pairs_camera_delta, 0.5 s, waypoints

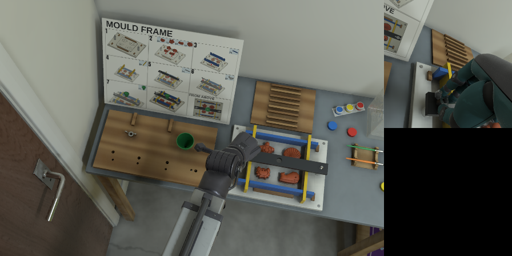R 139 71 1334, 3 35 94, 62 -74 26, 6, tips 13 38 121, 24 61 122, 6 57 122, -8 29 64, -17 32 56. Base. Camera 1318, -1 -40 -92

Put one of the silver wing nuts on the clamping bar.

position x=-2 y=-1 z=+1 rotation rx=+0.3 ry=+12.5 rz=+27.0 grip=-6 thumb thumb_x=+6 thumb_y=+12 thumb_z=-4 index index_x=-2 index_y=-10 index_z=-2 middle middle_x=+0 middle_y=-9 middle_z=-4 ring ring_x=+0 ring_y=+0 ring_z=-1 little little_x=+0 little_y=+0 little_z=+1 | base forward=+0 left=+0 turn_left=+0.0
